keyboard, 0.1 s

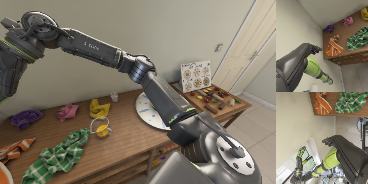R -369 91 119, -44 -13 -89, -30 95 1, 96, tips 15 -12 123, 21 106 124, 4 106 125, -13 107 122, -28 104 102. L -509 146 -161, 0 100 0, 64 0 -77, 96, tips 15 12 123, 21 -106 124, 4 -106 125, -13 -107 122, -28 -104 102. Base. Head -40 37. Camera 614, 0 60 80, 100 0 0

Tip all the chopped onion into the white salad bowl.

R> a6 r14 w34 k16 e4 l4
